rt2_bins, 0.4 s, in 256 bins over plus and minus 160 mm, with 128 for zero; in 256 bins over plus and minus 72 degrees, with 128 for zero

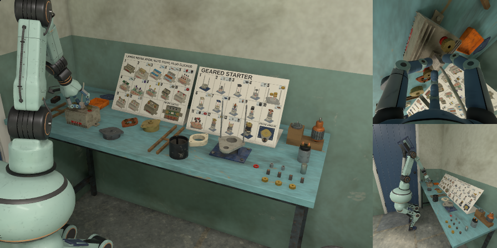R 393 162 101, 45 -2 -89, 89 -1 45, 28, tips 0 -14 144, 23 12 146, -23 12 146. Base. Camera -837 -961 783, 81 38 -44, 43 -90 1

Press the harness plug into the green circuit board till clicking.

0 129 129 128 128 132 129 193 128 126 129 124 126 129 131 126 128 128 128 128
